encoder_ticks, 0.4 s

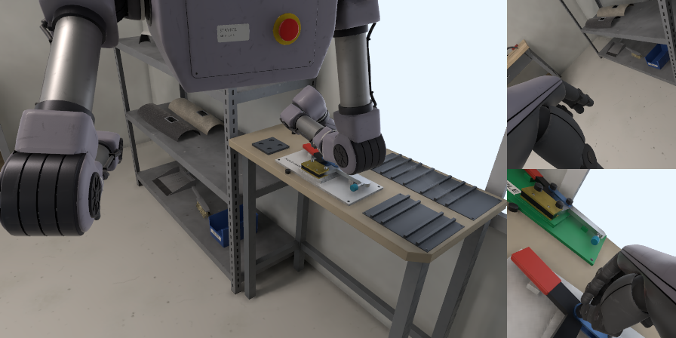R joints -17 7 107 -30 -81 79, 318 -403 55, -1 -1 -100, 28 -96 0, 0, tips 15 42 122, 21 55 125, 5 56 125, -11 41 61, -27 38 55. L joints -59 14 140 -2 -44 16, 180 300 115, 0 0 -100, -100 0 0, 96, tips 15 12 123, 26 -105 124, 5 -106 125, -16 -106 122, -40 -102 103. Torso joints 628. Base. Camera -663 224 628, 81 -31 -49, -36 -93 0
1850,2123,3262,1703,1122,2944,0,15,42,122,21,55,125,5,56,125,-11,41,61,-27,38,55,1374,2208,3636,2022,1552,2226,96,15,12,123,26,-105,124,5,-106,125,-16,-106,122,-40,-102,103,628,0,0,2048

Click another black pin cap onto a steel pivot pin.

1932,2167,3222,1787,1190,2773,28,15,26,125,22,69,126,5,68,125,-11,40,66,-27,37,59,1374,2207,3635,2022,1552,2225,96,15,12,123,26,-105,124,5,-106,125,-16,-106,122,-40,-102,103,629,0,0,2048
